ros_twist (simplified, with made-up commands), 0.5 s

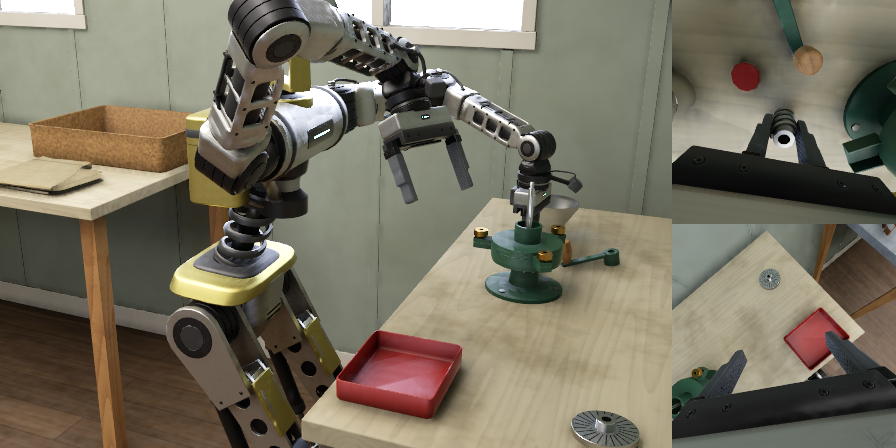R 366 -152 1092, 44 -25 -86, -50 -87 0, 110. L 448 368 843, 0 0 -100, -18 -98 0, 32. Base. Camera 637 -1287 1425, -34 88 -32, 93 36 0

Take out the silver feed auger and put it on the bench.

right_twist: {linear: {x: 0.000, y: 0.000, z: 0.000}, angular: {x: 0.00, y: 0.00, z: 0.00}}
right_gripper: {position: 0.110}
left_twist: {linear: {x: 0.000, y: 0.000, z: -0.004}, angular: {x: 0.00, y: 0.00, z: 0.00}}
left_gripper: {position: 0.048}
cmd_vel: {linear: {x: 0.000, y: 0.000}, angular: {z: 0.000}}
